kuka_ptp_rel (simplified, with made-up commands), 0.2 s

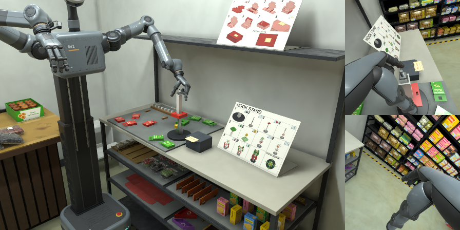R joints 1 122 16 124 100 -57 46, 524 -303 590, 0 0 -100, 100 0 0, 96, tips 17 -13 122, 29 106 123, 6 107 125, -18 107 121. L joints 59 115 -100 120 102 -8 28, 438 458 282, 2 -41 -91, -96 -26 9, 65, tips 16 10 123, 28 -100 125, 6 -44 75, -13 -40 66. Torso joints 925. Base. Camera 1685 -734 806, -69 63 -35, 67 74 -1

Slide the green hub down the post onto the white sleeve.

R: PTP_REL {A1 -0.02, A2 0.06, A3 0.03, A4 0.02, A5 0.02, A6 0.01, A7 0.04}
L: PTP_REL {A1 4.41, A2 0.83, A3 -1.37, A4 -3.13, A5 15.18, A6 -4.19, A7 -14.68}
L: GRIP(65.5)
